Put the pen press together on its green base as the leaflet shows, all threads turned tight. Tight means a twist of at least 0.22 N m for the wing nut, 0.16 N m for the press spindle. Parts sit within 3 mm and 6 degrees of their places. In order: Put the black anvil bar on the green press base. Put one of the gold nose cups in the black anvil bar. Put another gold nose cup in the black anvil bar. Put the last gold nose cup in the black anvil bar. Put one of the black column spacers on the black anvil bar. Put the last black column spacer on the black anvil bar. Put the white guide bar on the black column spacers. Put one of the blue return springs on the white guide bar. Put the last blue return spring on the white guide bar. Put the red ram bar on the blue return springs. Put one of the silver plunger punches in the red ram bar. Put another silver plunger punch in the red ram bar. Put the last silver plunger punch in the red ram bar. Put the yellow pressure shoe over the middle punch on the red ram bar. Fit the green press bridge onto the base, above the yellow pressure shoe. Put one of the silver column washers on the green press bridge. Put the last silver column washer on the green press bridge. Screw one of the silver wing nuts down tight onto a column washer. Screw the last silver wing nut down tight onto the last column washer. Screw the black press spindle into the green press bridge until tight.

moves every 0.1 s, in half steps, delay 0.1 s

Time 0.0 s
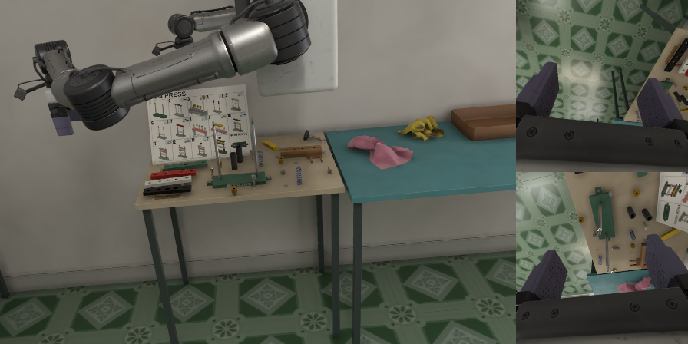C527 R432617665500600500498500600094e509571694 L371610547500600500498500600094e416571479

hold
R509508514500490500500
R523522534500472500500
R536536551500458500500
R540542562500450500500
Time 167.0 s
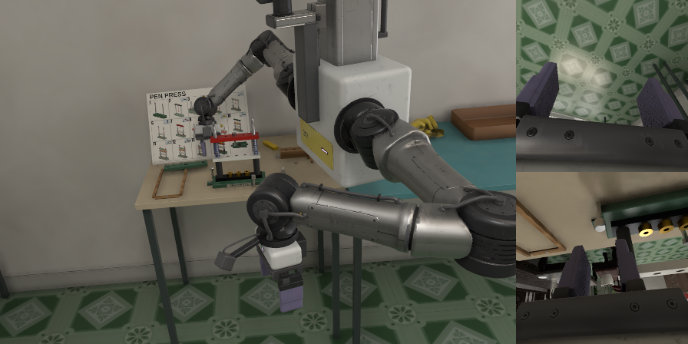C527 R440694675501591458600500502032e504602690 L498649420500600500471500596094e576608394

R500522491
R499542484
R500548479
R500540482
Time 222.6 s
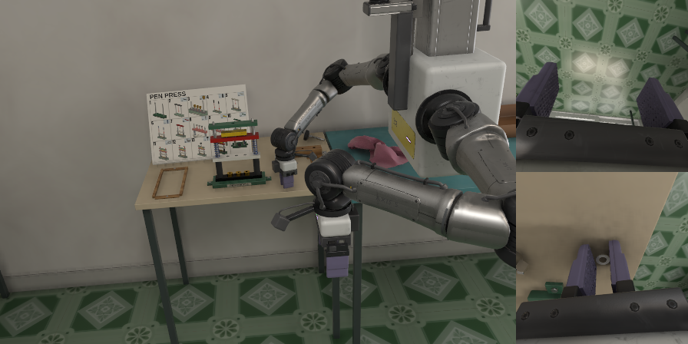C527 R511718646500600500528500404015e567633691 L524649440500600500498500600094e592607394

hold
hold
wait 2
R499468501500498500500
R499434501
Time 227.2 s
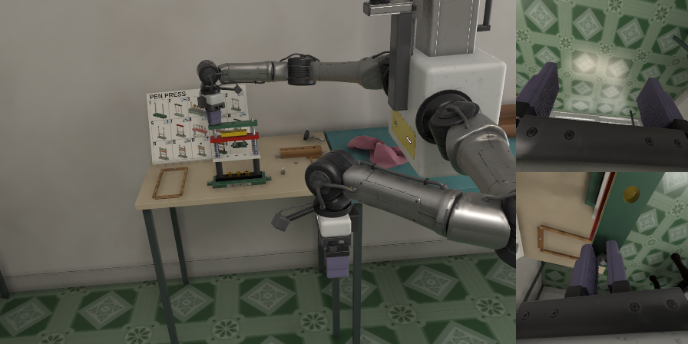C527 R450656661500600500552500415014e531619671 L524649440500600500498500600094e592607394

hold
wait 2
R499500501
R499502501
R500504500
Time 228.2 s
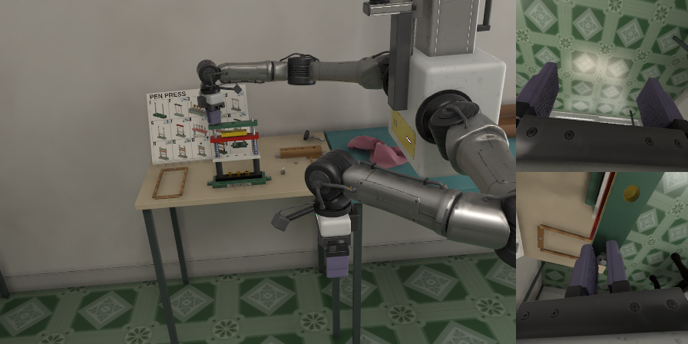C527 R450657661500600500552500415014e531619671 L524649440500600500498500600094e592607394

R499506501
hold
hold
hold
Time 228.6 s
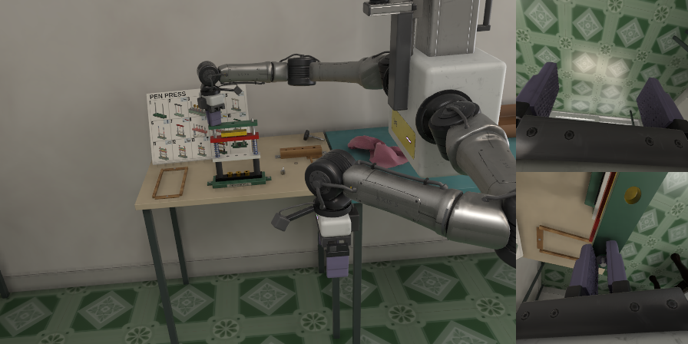C527 R450658661500600500552499415014e531619671 L524649440500600500498500600094e592607394

R500502500
R499504501
hold
R499504502
hold
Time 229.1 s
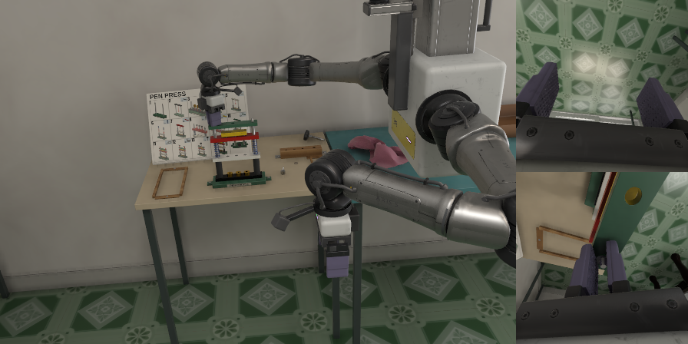C527 R450658661500600500552500415014e531620671 L524649440500600500498500600094e592607394

hold
hold
R500504500
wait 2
R502506501500498500500
hold
R500504500
hold
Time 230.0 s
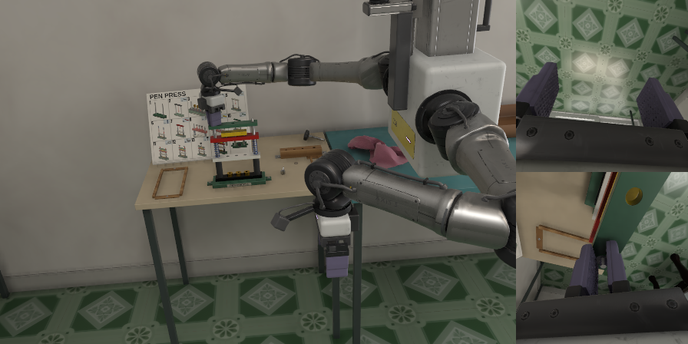C527 R450658661500600500553500415014e531620671 L524649440500600500498500600094e592607394

R503506500
R500506500
R499506499
R497506500
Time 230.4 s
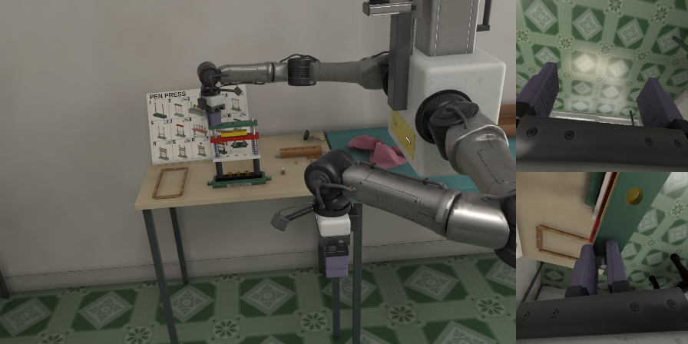C527 R450658662500600500553500415014e531620671 L524649440500600500498500600094e592607394

R499506502
R500504503
hold
hold
R502504504
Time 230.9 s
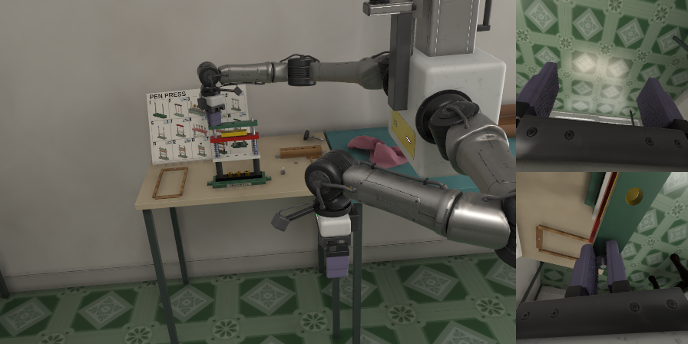C527 R450658662500600500553500415014e531620671 L524649440500600500498500600094e592607394

R503504503
hold
R503506500
hold
R503506497
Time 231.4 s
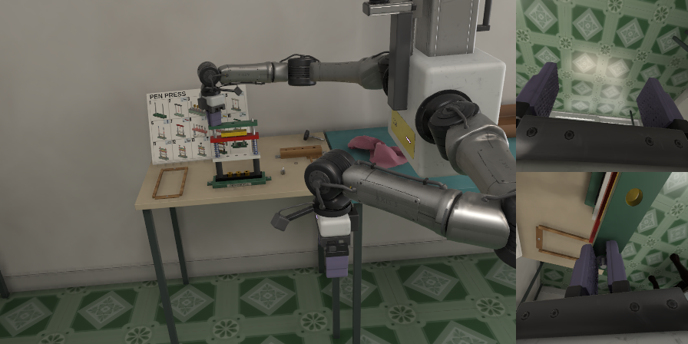C527 R450658662500600500553500415014e531620671 L524649440500600500498500600094e592607394

hold
R500506494
R498506496
R495506496
hold
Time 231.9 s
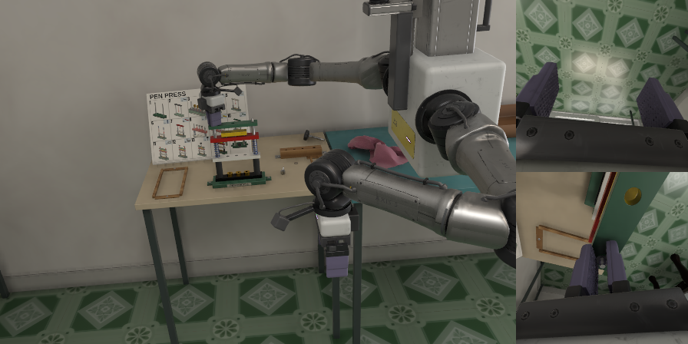C527 R450658661500600500553500415014e531620671 L524649441500600500498500600094e592607394

hold
R493506499
R492504501
R494504500
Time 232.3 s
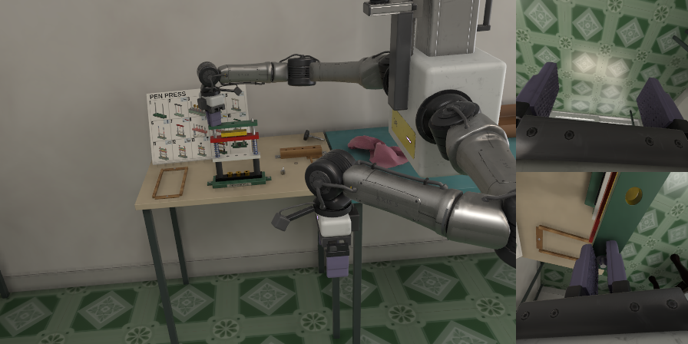C527 R450658661500600500553500415014e530620670 L525649441500600500498500600094e592607394

R496504502
R500502500
R503502500
R504502498
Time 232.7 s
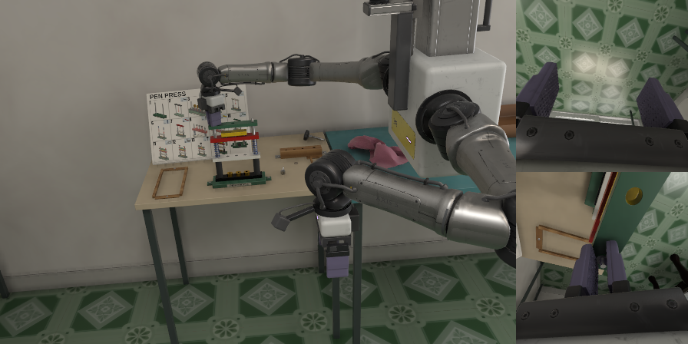C527 R450658661500600500553500415014e531620671 L524649440500600500498500600094e592607394

R506504500
hold
R503506500
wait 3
R506506502
hold
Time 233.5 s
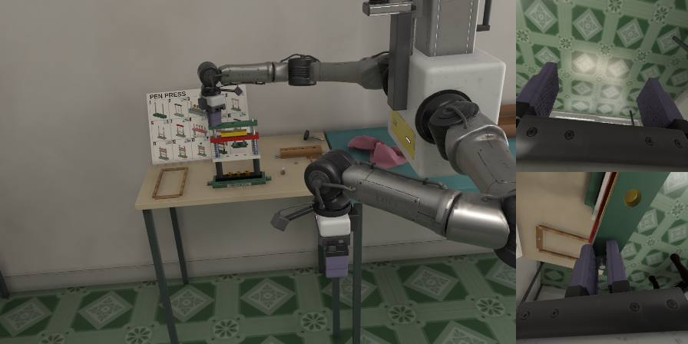C527 R450658661500600500553500415014e531620672 L524649440500600500498500600094e592607394

R507506504
R509506505
R512508505
R503502500500500500500
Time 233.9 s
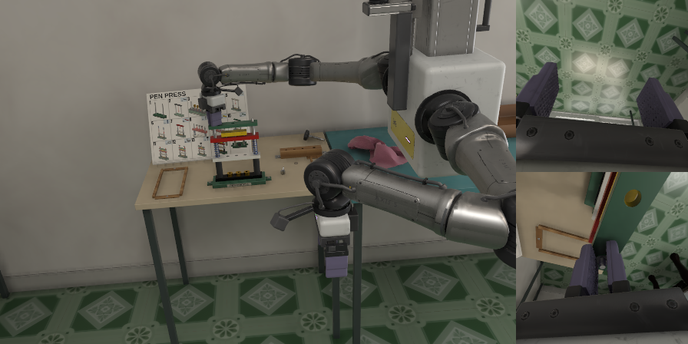C527 R450658661499600499553500415014e532620672 L524649440500600500498500600094e592607394

hold
hold
R504502501
hold
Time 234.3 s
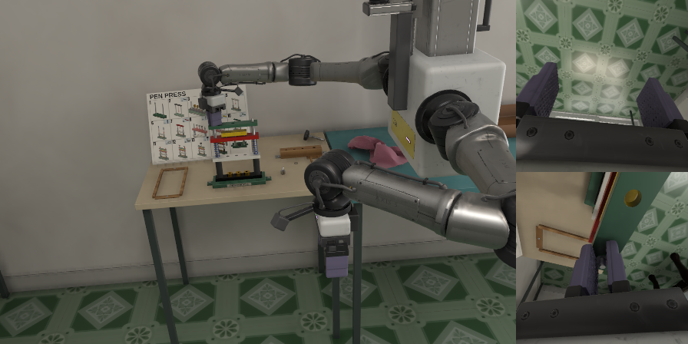C527 R450658661499600499553500415014e532620672 L524649440500600500498500600094e592607394

R503500500
hold
hold
hold
R503502500500500500511
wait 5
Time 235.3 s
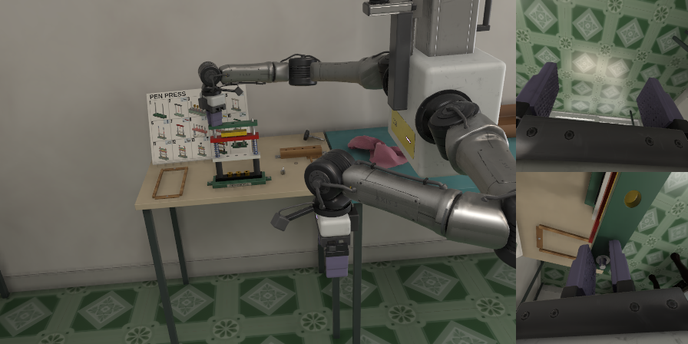C527 R450658662499600499553500415025e532620672 L524649440500600500498500600094e592607394

R500500500
R507480501500496500500
R517454505500492500500
R546454517500482500500
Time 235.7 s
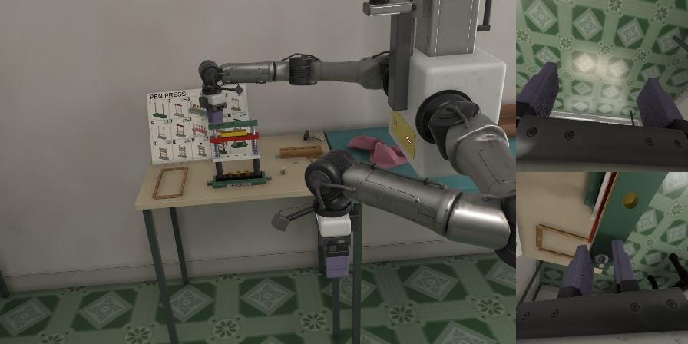C527 R452656661499600499554500416025e532619672 L524649440500600500498500600094e592607394

R580480528500468500500
R603500532500460497500
R608506531500456497500
R605504532498456499500
